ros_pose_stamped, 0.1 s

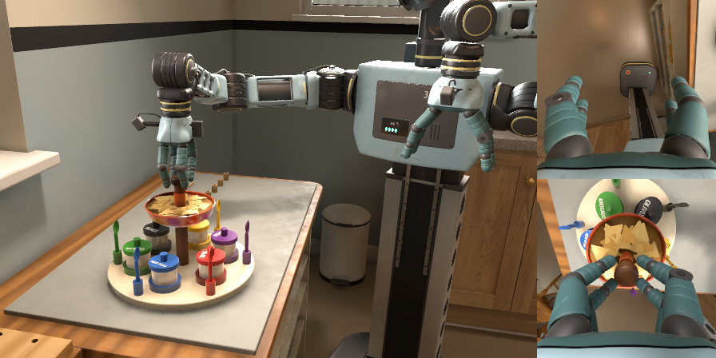R 545 -358 231, 0 0 -100, -91 -42 1, 25, tips 19 -21 131, 19 21 131, -19 21 131, -19 -21 131. L 411 140 335, 0 0 -100, 0 -100 0, 112, tips 19 66 131, 19 -66 131, -19 -66 131, -19 66 131. Base. Camera 1254 290 561, -81 -49 -33, -52 85 2
right_pose: {position: {x: 0.5453, y: -0.3582, z: 0.2311}, orientation: {x: 0.844, y: -0.537, z: -0.001, w: 0.002}}
right_gripper: {position: 0.0254}
right_thumb: {thumb_x: 0.0188, thumb_y: -0.0210, thumb_z: 0.1309}
right_index: {index_x: 0.0186, index_y: 0.0206, index_z: 0.1309}
right_middle: {middle_x: -0.0186, middle_y: 0.0210, middle_z: 0.1310}
right_ring: {ring_x: -0.0186, ring_y: -0.0207, ring_z: 0.1309}
left_pose: {position: {x: 0.4111, y: 0.1395, z: 0.3347}, orientation: {x: -1.000, y: 0.000, z: 0.001, w: 0.001}}
left_gripper: {position: 0.1117}
left_thumb: {thumb_x: 0.0186, thumb_y: 0.0661, thumb_z: 0.1310}
left_index: {index_x: 0.0186, index_y: -0.0661, index_z: 0.1310}
left_middle: {middle_x: -0.0186, middle_y: -0.0661, middle_z: 0.1310}
left_ring: {ring_x: -0.0186, ring_y: 0.0661, ring_z: 0.1310}
base: {forward: 0.0000, left: 0.0000, turn_left: 0.000}

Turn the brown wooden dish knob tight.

right_pose: {position: {x: 0.5452, y: -0.3584, z: 0.2311}, orientation: {x: 0.966, y: -0.260, z: 0.000, w: 0.000}}
right_thumb: {thumb_x: 0.0181, thumb_y: -0.0210, thumb_z: 0.1308}
right_index: {index_x: 0.0186, index_y: 0.0214, index_z: 0.1310}
right_middle: {middle_x: -0.0186, middle_y: 0.0215, middle_z: 0.1308}
right_ring: {ring_x: -0.0186, ring_y: -0.0208, ring_z: 0.1310}
left_pose: {position: {x: 0.4111, y: 0.1397, z: 0.3347}, orientation: {x: -1.000, y: 0.000, z: 0.001, w: 0.001}}
